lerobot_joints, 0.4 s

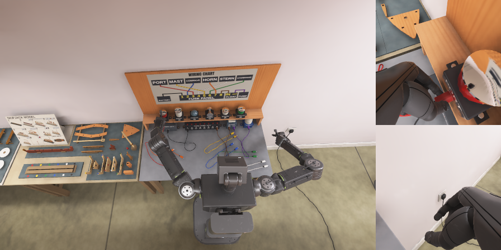R joints 87 78 -117 97 34 -39 137, 539 -473 98, 49 32 -81, 37 -92 -14, 12, tips 13 22 105, 13 57 106, 5 36 62, -9 33 56, -18 33 50. L joints -66 147 13 65 132 -28 112, 664 411 158, 48 -46 -75, -5 -86 50, 1, tips 13 -31 104, 13 -51 106, 6 -38 53, -9 -36 47, -19 -35 43. Torso joints 753. Base. Camera -169 143 1538, 50 5 -87, -2 -100 -6
{"right_j1.pos": 86.6, "right_j2.pos": 77.7, "right_j3.pos": -116.9, "right_j4.pos": 96.7, "right_j5.pos": 34.2, "right_j6.pos": -39.2, "right_j7.pos": 137.4, "right_grip.pos": 14, "right_thumb_x.pos": 12.8, "right_thumb_y.pos": 22.2, "right_thumb_z.pos": 104.8, "right_index_x.pos": 12.8, "right_index_y.pos": 56.7, "right_index_z.pos": 105.7, "right_middle_x.pos": 5.1, "right_middle_y.pos": 36.2, "right_middle_z.pos": 62.1, "right_ring_x.pos": -8.6, "right_ring_y.pos": 33.4, "right_ring_z.pos": 55.7, "right_little_x.pos": -18.2, "right_little_y.pos": 32.5, "right_little_z.pos": 49.9, "left_j1.pos": -65.8, "left_j2.pos": 147.0, "left_j3.pos": 13.2, "left_j4.pos": 65.1, "left_j5.pos": 132.0, "left_j6.pos": -27.7, "left_j7.pos": 111.7, "left_grip.pos": 1, "left_thumb_x.pos": 12.9, "left_thumb_y.pos": -30.9, "left_thumb_z.pos": 103.7, "left_index_x.pos": 12.9, "left_index_y.pos": -51.1, "left_index_z.pos": 105.9, "left_middle_x.pos": 5.6, "left_middle_y.pos": -37.5, "left_middle_z.pos": 53.2, "left_ring_x.pos": -8.9, "left_ring_y.pos": -36.1, "left_ring_z.pos": 47.3, "left_little_x.pos": -18.6, "left_little_y.pos": -34.8, "left_little_z.pos": 42.5, "t1.pos": 753.1, "forward.pos": 0.0, "left.pos": 0.0, "turn_left.pos": 0.0}

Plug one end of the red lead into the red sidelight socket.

{"right_j1.pos": 86.6, "right_j2.pos": 77.8, "right_j3.pos": -116.9, "right_j4.pos": 96.8, "right_j5.pos": 34.2, "right_j6.pos": -39.2, "right_j7.pos": 137.4, "right_grip.pos": 15, "right_thumb_x.pos": 13.0, "right_thumb_y.pos": 22.2, "right_thumb_z.pos": 104.9, "right_index_x.pos": 12.7, "right_index_y.pos": 56.3, "right_index_z.pos": 105.7, "right_middle_x.pos": 5.1, "right_middle_y.pos": 36.3, "right_middle_z.pos": 61.8, "right_ring_x.pos": -8.7, "right_ring_y.pos": 33.4, "right_ring_z.pos": 55.7, "right_little_x.pos": -18.0, "right_little_y.pos": 32.4, "right_little_z.pos": 49.8, "left_j1.pos": -65.8, "left_j2.pos": 147.1, "left_j3.pos": 13.4, "left_j4.pos": 65.1, "left_j5.pos": 132.0, "left_j6.pos": -27.4, "left_j7.pos": 111.8, "left_grip.pos": 5, "left_thumb_x.pos": 13.1, "left_thumb_y.pos": -28.1, "left_thumb_z.pos": 103.7, "left_index_x.pos": 12.5, "left_index_y.pos": -54.2, "left_index_z.pos": 105.9, "left_middle_x.pos": 5.6, "left_middle_y.pos": -37.5, "left_middle_z.pos": 53.1, "left_ring_x.pos": -9.1, "left_ring_y.pos": -36.2, "left_ring_z.pos": 47.2, "left_little_x.pos": -18.4, "left_little_y.pos": -34.9, "left_little_z.pos": 42.4, "t1.pos": 753.2, "forward.pos": -0.1, "left.pos": 0.0, "turn_left.pos": 0.0}
